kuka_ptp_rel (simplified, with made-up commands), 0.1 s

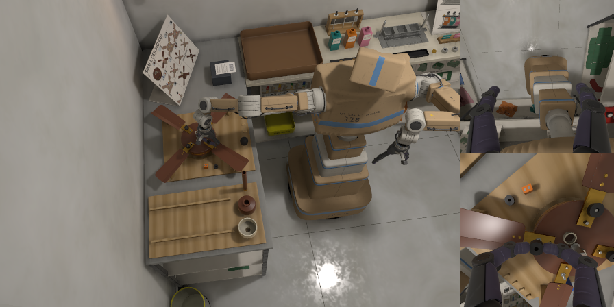R joints -29 125 -100 75 54 39 -111, 47 -744 111, 0 0 -100, -58 -82 0, 17, tips 0 -18 130, 0 15 130. L joints 115 10 -87 120 -84 23 -68, 282 92 152, 0 0 -100, 0 -100 0, 126, tips 0 75 146, 0 -74 147. Torso joints 453. Base. Camera 970 -629 1754, -46 -1 -89, 11 99 -7

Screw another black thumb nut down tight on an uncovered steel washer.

R: PTP_REL {A1 0.15, A2 -0.15, A3 -0.23, A4 -0.05, A5 0.29, A6 -0.08, A7 -0.70}
R: GRIP(2.0)
